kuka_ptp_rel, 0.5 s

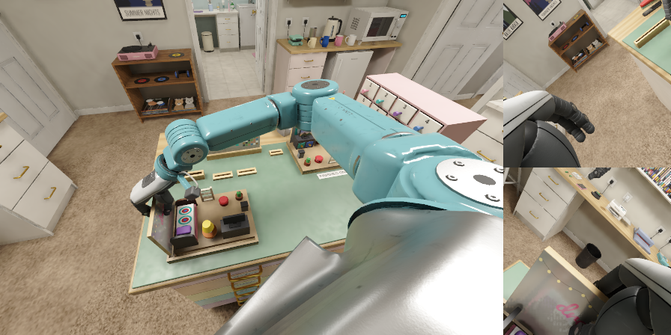R joints 86 39 -91 113 68 -49 20, 449 -41 116, 0 3 -100, 50 87 3, 4, tips 15 36 124, 24 56 126, 7 56 125. L joints 115 85 -106 133 74 -58 33, 418 299 196, 0 -1 -100, -94 35 -1, 60, tips 15 -9 125, 24 -84 125, 7 -84 125. Torso joints 318. Base. Head -42 47. Camera 124 -54 533, 50 -46 -73, -67 -74 0

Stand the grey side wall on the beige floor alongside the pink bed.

R: PTP_REL {A1 -0.94, A2 1.14, A3 0.08, A4 0.58, A5 -0.33, A6 1.50, A7 -0.25}
R: GRIP(0.0)
L: GRIP(59.5)
